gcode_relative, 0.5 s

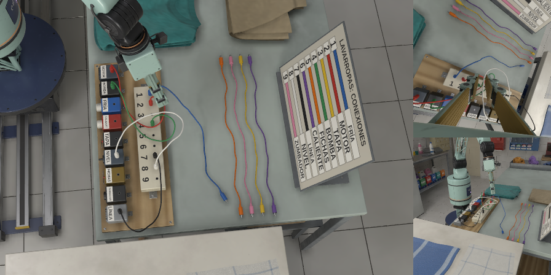R 643 -556 176, 23 -24 -94, 25 -92 29, 20. Base. Camera 645 -1233 1686, 7 33 -94, 99 -11 4

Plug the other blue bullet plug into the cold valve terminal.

G91 G1 X30.6 Y-50.8 Z3.1 A-11.2 B11.0 C12.6 S20.3
